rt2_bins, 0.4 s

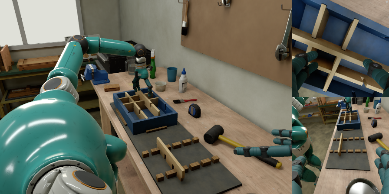R 461 -241 306, -17 87 -46, 99 13 -11, 126, tips 0 -75 146, 12 74 147, -12 74 147. L 459 519 136, 9 4 -100, 34 -94 -1, 84, tips 0 52 145, 12 -50 147, -12 -50 146. Base. Camera 45 -535 637, 34 84 -43, 92 -38 -1

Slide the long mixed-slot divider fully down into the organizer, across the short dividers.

0 128 128 128 128 128 128 0 128 128 128 128 128 128 128 128 128 128 132 126 123 143 89 83 128 128 128 128 128 128 128 128 128 128 128 128
